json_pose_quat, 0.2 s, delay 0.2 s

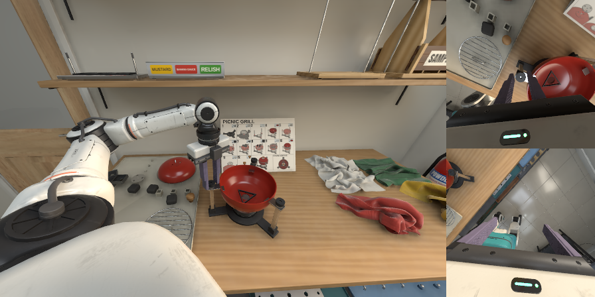R 336 -161 1258, 0 0 -100, 0 -100 0, 128. L 351 402 1017, 0 0 -100, 100 0 0, 35. Base. Head 50 30. Camera 128 69 1386, 56 66 -50, 77 -64 0
{"right": {"position": [0.336, -0.161, 1.258], "rotation": [0.000, 1.000, 0.000, 0.000], "gripper": 0.128}, "left": {"position": [0.351, 0.402, 1.017], "rotation": [0.001, -0.707, -0.707, -0.001], "gripper": 0.035}, "base": [0.000, 0.000, 0.000], "head": [0.873, 0.522]}

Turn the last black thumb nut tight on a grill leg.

{"left": {"rotation": [0.002, -0.435, -0.900, 0.000], "gripper": 0.018}}
